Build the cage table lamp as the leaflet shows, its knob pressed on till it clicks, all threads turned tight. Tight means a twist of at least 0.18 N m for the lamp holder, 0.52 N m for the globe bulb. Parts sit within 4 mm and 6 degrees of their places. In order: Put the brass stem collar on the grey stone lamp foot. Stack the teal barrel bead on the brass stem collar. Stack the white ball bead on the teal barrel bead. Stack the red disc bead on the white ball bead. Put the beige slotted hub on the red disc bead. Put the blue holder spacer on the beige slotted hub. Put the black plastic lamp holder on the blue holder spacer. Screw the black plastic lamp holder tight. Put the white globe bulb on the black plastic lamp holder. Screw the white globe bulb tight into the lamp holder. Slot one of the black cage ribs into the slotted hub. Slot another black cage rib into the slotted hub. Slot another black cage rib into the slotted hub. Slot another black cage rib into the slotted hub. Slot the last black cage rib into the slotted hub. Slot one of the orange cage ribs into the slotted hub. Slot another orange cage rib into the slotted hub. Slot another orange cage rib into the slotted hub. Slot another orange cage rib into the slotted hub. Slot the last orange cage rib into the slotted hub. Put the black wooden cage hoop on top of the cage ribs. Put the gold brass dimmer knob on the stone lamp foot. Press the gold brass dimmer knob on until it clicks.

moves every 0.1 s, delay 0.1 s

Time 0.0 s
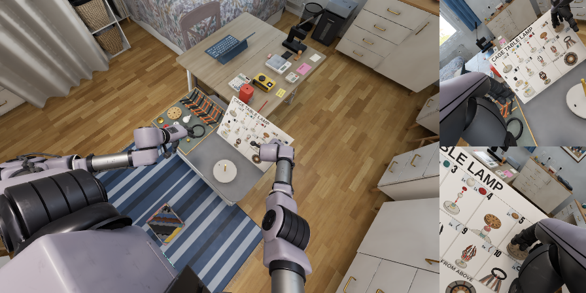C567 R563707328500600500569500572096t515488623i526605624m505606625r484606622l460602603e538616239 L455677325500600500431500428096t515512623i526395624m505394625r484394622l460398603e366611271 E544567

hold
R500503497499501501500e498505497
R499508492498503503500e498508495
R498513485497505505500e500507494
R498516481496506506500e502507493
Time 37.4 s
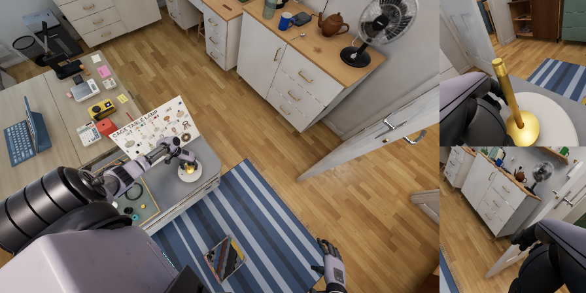C567 R611711214506597523538477590096t515488623i526606624m505606625r484606622l460602603e543638134 L458740318499593464401496490039t515492624i523421626m505456564r488458557l472460552e413643278 E544567

Lt500498500m500500506r500501505l500501504
Lm500500505r500500504l500501504
Lt500499500m500500504l500501504
Lm500500502
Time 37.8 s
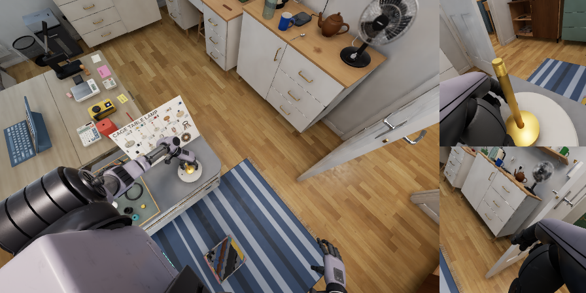C567 R611711214506597523538477590096t515488623i526606624m505606625r484606622l460602603e543638134 L458740318499593464401496490040t515491624i524417626m505456572r489460564l473462557e413643278 E544567

L500495502r500500501
L500486505
L495478510500500499500t500498500i500503500
L486474514499501496500t500494500i500505500
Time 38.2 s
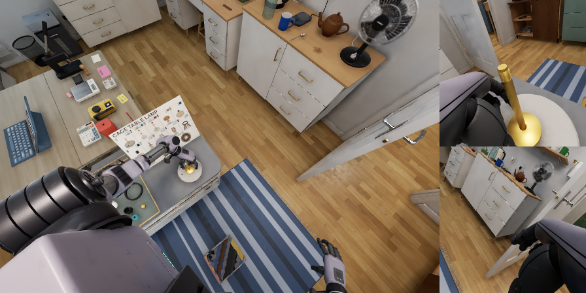C567 R611711214506597523538477590096t515488623i526606624m505606625r484606622l460602603e543638134 L458737319499593464401496491039t515491624i524417626m505456574r489460566l473462560e411642278 E544567

L473475514499504494500t500491500
L459480509500507492500t500497500i500505500
L453485498500511491500t500498500i500504500
L451488486501514492500t500498500
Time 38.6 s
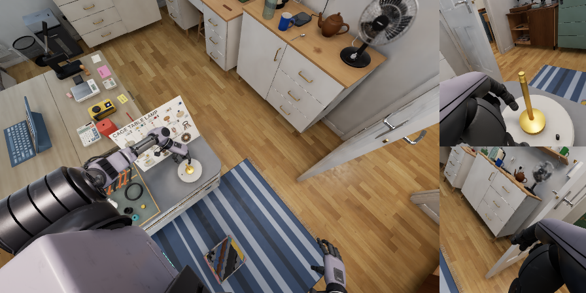C567 R611711214506597523538476590096t515488623i526606624m505606625r484606622l460602603e543638134 L448728324504593464400503496030t515484624i523422626m505456574r489460566l473462560e400635283 E544567

L456491475502516494500t500501500i500501500
L461494466502518496500t500496499i499505499r500500499l500500499
L466496461501519498500t500499500i500501500r500499500l500501500
L470498458501519500500t500497500i500503500
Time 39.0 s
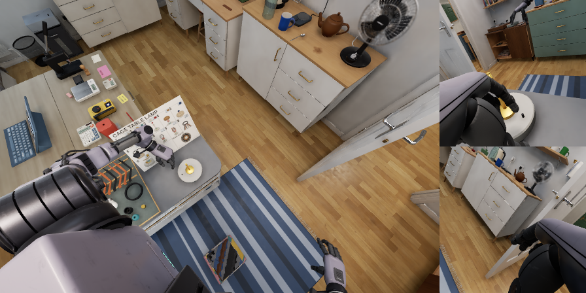C567 R611711214505597523538477590096t515488623i526606624m505606625r484606622l460602603e543638134 L429723314505594466403512520028t515484624i523426625m505456574r489460566l473462560e388626283 E544567

L472499456501519501500t500500501i500498500r500500501
L473501453501519502500
L476502453502518502500i500498500
L478502453502518502500
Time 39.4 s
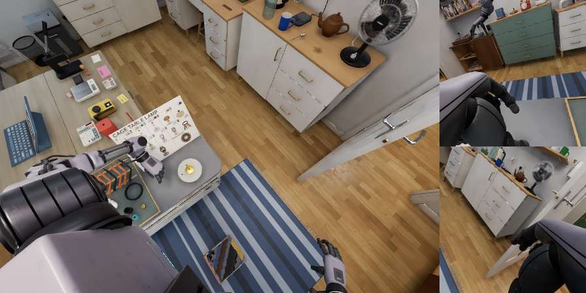C567 R611711214506597523538477590096t515488623i526606624m505606625r484606622l460602603e543638134 L416723295494595468412510547026t515482625i523426625m505456574r489460566l473463560e379620276 E544567

L477503451501519503500
L478505452501518503500
L479507453502518503500
L479508453502518504500
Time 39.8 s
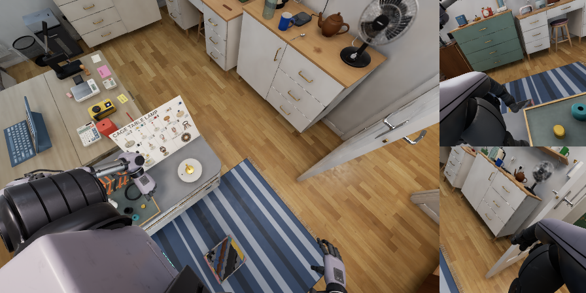C567 R611711214506597523538477590096t515488623i526606624m505606625r484606622l460602603e543638134 L406724274483595474428506569026t515482625i523425625m505456574r489460567l473463560e374618264 E544567

L479512454503518504500
L480516458503518505500
L484517468502515504500
L488519480501510503500
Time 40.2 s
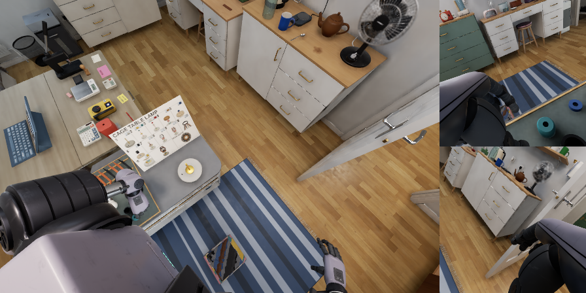C567 R611711214506597523538477590096t515488623i526606624m505606625r484606622l460602603e543638134 L396729255472595484449499586026t515482625i523426625m505456574r489460567l473463560e376620245 E544567

L493515491
hold
hold
L500500500
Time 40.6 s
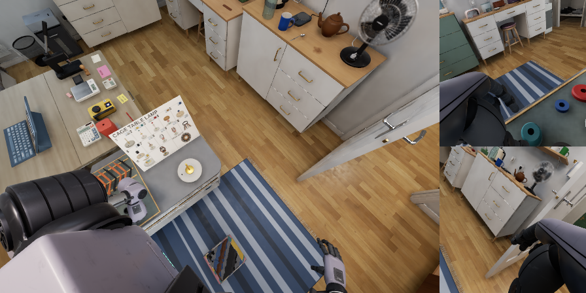C567 R611711214506597523538477590096t515488623i526606624m505606625r484606622l460602603e543638134 L393735250468594487457498590026t515482625i523425625m505456574r489460567l473463560e381625238 E544567

hold
L498505500
L495512500501501500500
L494516499
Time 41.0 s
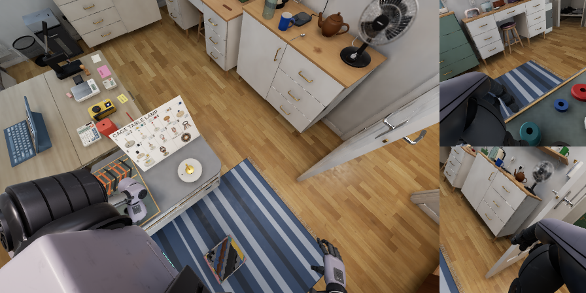C567 R611712214506597523538477590096t515488623i526606624m505606625r484606622l460602603e543638134 L392737250468594487457497590026t515482625i523425625m505456574r489460567l473463560e382625238 E544567

L494517498
L495516499
L495513499
L497508499t500495499i500503500
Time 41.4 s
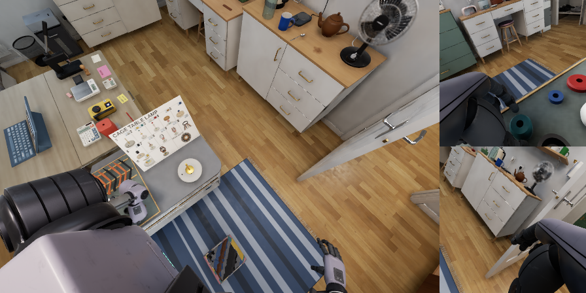C567 R611711214506597523538477590096t515488623i526606624m505606625r484606622l460602603e543638134 L390744249468594488457497590026t515482625i523425625m505456574r489460567l473463560e386630239 E544567

Lt500493499i500506500
Li499509500
Lt500496500i500504500
Lt500501500i500501500
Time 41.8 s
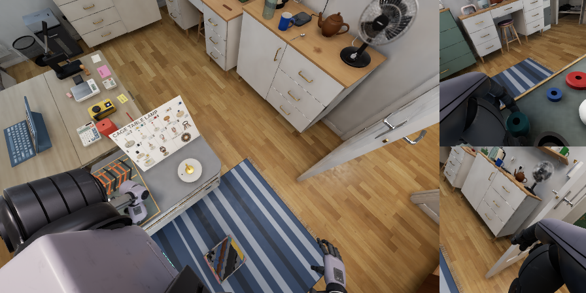C567 R611711214506597523538477590096t515488623i526606624m505606625r484606622l460602603e543638134 L389745249468594488457497590018t515477624i522431626m505456574r489460567l473463560e388631239 E544567

Lt501494499i500505499m500500499r500500498l500499499
Lt501489498i499510497m500500497r500500497l500500497
Lt501486497i499513496r500500497
Lm500500497r500500497l500500497
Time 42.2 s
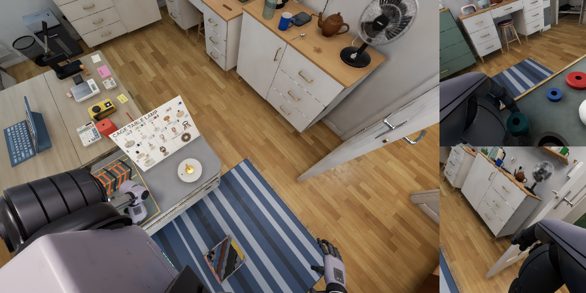C567 R611711214506597523538477590096t515488623i526606624m505606625r484606622l460602603e543638134 L389745249468594488457497590017t515476624i522432625m505456572r489460564l473463558e388631239 E544567

Lt502485497i499513497m500500497r500500497l500500498
Lm500500497r500500497l500500498
L500501500t503486497m500500497r500500497l500500498
hold
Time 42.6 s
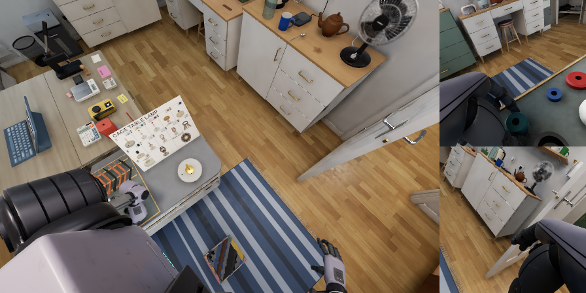C567 R611711214506597523538477590096t515488623i526606624m505606625r484606622l460602603e543638134 L389745249468594488457497590016t514475624i522432626m505456568r489460561l473463555e388631239 E544567

Li499514496m500500497r500499497l500499498
hold
L500494501500499500500m500500497r500499498l500499498
L501484502501498500500
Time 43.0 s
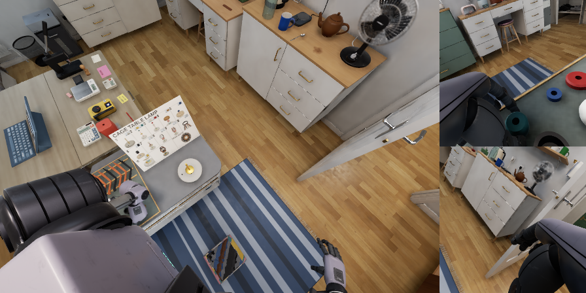C567 R611711214506597523538477590096t515488623i526606624m505606625r484606622l460602603e543638134 L389745249468594488457497590016t514475624i522432626m505456565r488459558l473462553e388631239 E544567

L505473507502493501500t504487497m500499498r500499499l500499499
L513467513504485501500
L521465521505479500500
L527467526506475500500r500499499l500499499
